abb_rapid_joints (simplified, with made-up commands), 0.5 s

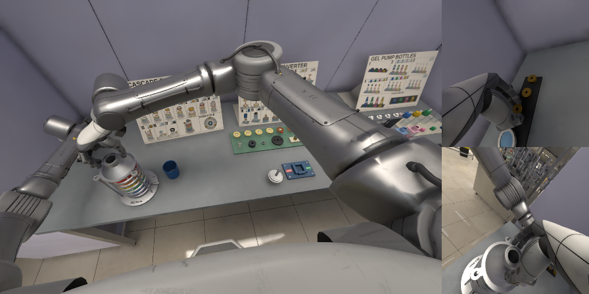R joints 90 9 -80 93 88 -46 -2, 460 295 1035, -1 0 -100, -22 98 0, 57, tips 13 14 134, 25 88 136, 7 88 135, -11 44 71. L joints 33 42 -27 59 18 -63 66, 721 584 825, 0 0 -100, -65 -76 0, 18, tips 16 -33 134, 26 -67 135, 7 -67 135, -11 -46 61. Torso joints 796. Base. Camera 129 -8 1485, 58 -10 -81, -16 -99 0
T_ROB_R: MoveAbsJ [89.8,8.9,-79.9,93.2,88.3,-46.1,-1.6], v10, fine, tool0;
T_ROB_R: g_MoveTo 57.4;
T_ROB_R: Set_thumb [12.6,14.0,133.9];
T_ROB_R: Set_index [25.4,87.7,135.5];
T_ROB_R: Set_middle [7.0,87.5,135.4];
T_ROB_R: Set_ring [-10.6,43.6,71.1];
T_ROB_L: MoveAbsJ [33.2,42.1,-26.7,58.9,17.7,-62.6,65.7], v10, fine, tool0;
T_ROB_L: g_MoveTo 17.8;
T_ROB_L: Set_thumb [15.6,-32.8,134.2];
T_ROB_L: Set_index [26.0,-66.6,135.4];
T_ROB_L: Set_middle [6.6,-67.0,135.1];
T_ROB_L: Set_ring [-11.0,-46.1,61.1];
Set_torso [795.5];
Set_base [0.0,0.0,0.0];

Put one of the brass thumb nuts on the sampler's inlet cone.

T_ROB_R: MoveAbsJ [90.8,9.3,-78.8,93.6,89.3,-47.1,-1.4], v30, fine, tool0;
T_ROB_R: g_MoveTo 57.3;
T_ROB_R: Set_thumb [12.5,14.3,133.8];
T_ROB_R: Set_index [25.4,87.6,135.6];
T_ROB_R: Set_middle [7.0,86.8,135.4];
T_ROB_R: Set_ring [-10.6,43.5,71.2];
T_ROB_L: MoveAbsJ [33.1,42.9,-26.0,61.2,18.1,-64.6,65.3], v30, fine, tool0;
T_ROB_L: g_MoveTo 2.8;
T_ROB_L: Set_thumb [17.6,-43.8,131.1];
T_ROB_L: Set_index [24.7,-60.8,133.2];
T_ROB_L: Set_middle [6.6,-62.1,132.9];
T_ROB_L: Set_ring [-10.9,-46.2,61.8];
Set_base [0.0,-0.1,0.0];
